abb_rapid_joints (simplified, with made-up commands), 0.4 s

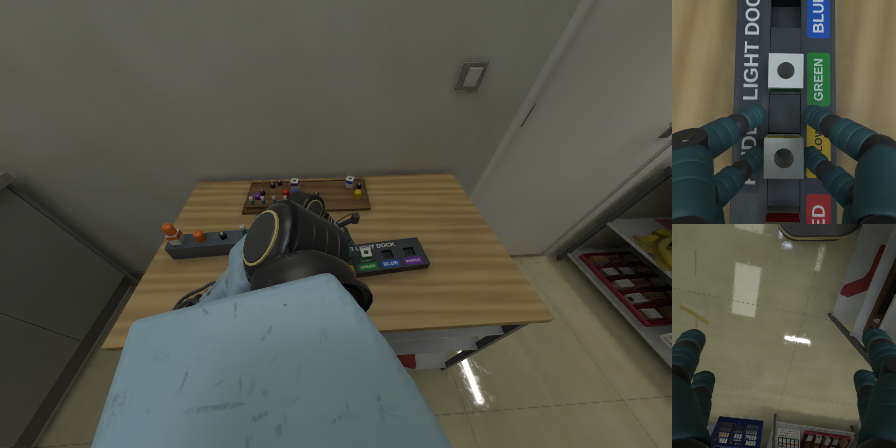R joints 128 50 -117 116 -67 83 149, 411 -182 273, 0 0 -100, 0 100 0, 112, tips 19 -66 131, 19 66 131, -19 66 131, -19 -66 131. L joints -47 1 60 137 61 -84 48, 212 447 73, 47 -6 -88, -12 -99 0, 26, tips 19 21 131, 19 -21 131, -19 -22 131, -19 21 131. Torso joints 718. Base. Head 74 47. Camera 73 77 617, 18 65 -73, 96 -27 0
T_ROB_R: MoveAbsJ [128.5,49.6,-117.0,115.9,-66.7,83.4,149.0], v10, fine, tool0;
T_ROB_R: g_MoveTo 111.7;
T_ROB_R: Set_thumb [18.6,-65.8,131.2];
T_ROB_R: Set_index [18.6,65.7,131.2];
T_ROB_R: Set_middle [-18.6,65.7,131.2];
T_ROB_R: Set_ring [-18.6,-65.7,131.2];
T_ROB_L: MoveAbsJ [-47.3,0.8,60.2,137.4,60.7,-84.0,47.9], v10, fine, tool0;
T_ROB_L: g_MoveTo 25.9;
T_ROB_L: Set_thumb [18.6,21.1,130.9];
T_ROB_L: Set_index [18.6,-21.0,131.2];
T_ROB_L: Set_middle [-18.6,-21.6,130.7];
T_ROB_L: Set_ring [-18.6,21.3,131.0];
Set_torso [717.8];
Set_base [0.0,0.0,0.0];
Set_head [74.2,47.2];

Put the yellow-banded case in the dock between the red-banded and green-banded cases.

T_ROB_L: MoveAbsJ [-47.2,-0.2,58.5,136.0,59.2,-82.2,46.3], v40, fine, tool0;
T_ROB_L: g_MoveTo 26.3;
T_ROB_L: Set_thumb [18.6,21.5,131.0];
T_ROB_L: Set_index [18.6,-20.9,130.7];
T_ROB_L: Set_middle [-18.6,-14.4,129.1];
T_ROB_L: Set_ring [-18.6,12.8,128.3];
Set_head [74.0,47.2];
